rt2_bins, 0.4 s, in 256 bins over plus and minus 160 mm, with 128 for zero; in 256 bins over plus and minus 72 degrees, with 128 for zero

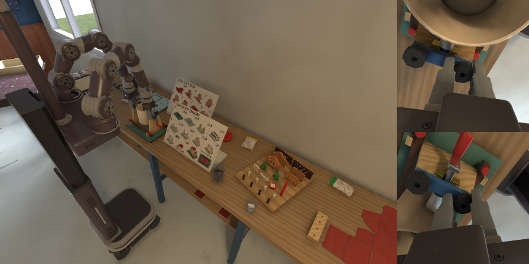R 409 -38 175, 0 1 -100, -77 -64 0, 22. L 410 154 174, -1 -1 -100, -98 -20 1, 22. Base. Camera -217 -1008 993, 57 49 -65, 65 -76 0

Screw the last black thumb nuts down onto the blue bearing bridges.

0 128 129 128 127 128 102 210 127 128 128 128 128 104 211 128 128 128
